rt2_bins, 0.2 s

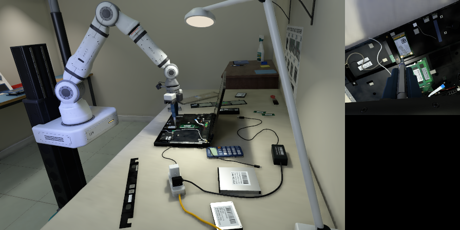R 510 213 93, 0 0 -100, 12 99 0, 11. Base. Camera 962 -798 505, -39 85 -35, 92 39 -9

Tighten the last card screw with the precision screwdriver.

0 127 126 127 128 128 37 255 128 128 128
